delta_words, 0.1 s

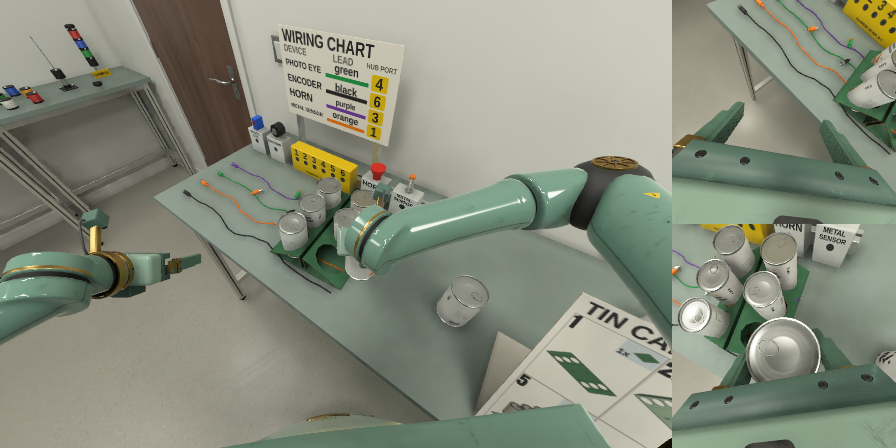R 59 424 322, 1 81 59, 100 -1 -1, 74. L -348 428 283, 0 74 67, 100 0 0, 106. Base. Camera 1447, 0 75 66, 100 0 0

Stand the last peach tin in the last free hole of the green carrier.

R left 4 away 3 close 10 L right 0 B500500500
